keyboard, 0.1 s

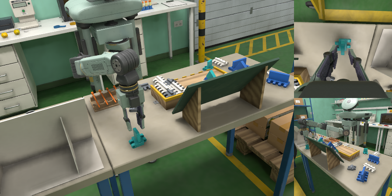R -100 533 723, 0 100 0, -91 0 -42, 33. Base. Camera 1462, -5 51 86, 99 10 0

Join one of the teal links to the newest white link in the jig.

> a1 f6
